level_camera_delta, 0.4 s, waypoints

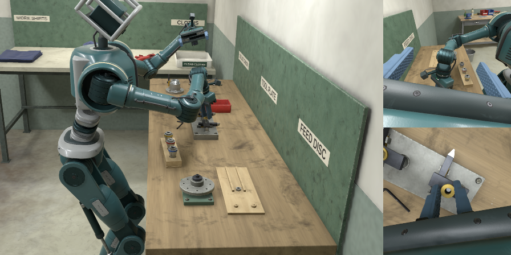R 94 665 1854, 22 96 20, 70 -1 -72, 23. L 25 359 2010, 6 7 -100, -96 28 -4, 110. Base. Camera 758, 1 36 93, 100 -4 0

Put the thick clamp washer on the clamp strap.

R502507500500499500490 L500500500 B500500500
